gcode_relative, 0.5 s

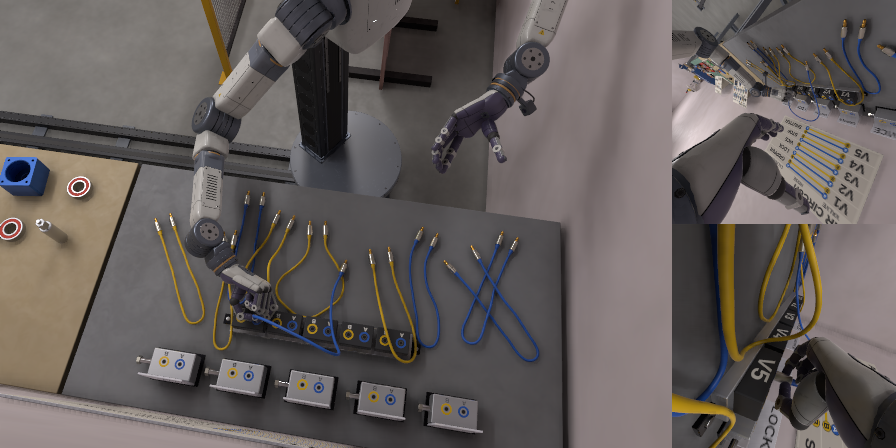R 386 -741 65, 64 -66 -38, 72 69 1, 1, tips 16 37 104, 19 59 109, 7 45 63, -10 43 56, -22 42 51. L 540 -250 330, 55 -84 2, 71 48 52, 96, tips 15 12 123, 21 -106 124, 4 -106 125, -13 -107 122, -28 -104 102. Base. Camera 680 -779 1184, -27 28 -92, 74 67 -1

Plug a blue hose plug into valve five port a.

T1 G91 G1 X-0.2 Y-0.5 Z-0.1 A0.0 B0.0 C0.0 S10.9
T1 M100 (thumb) 0.5 -11.6 4.1
T1 M100 (index) -1.4 13.7 1.7
T1 M100 (middle) 0.0 -1.2 7.3
T1 M100 (ring) 0.3 -0.5 3.6
T1 M100 (little) 0.6 -3.0 4.0
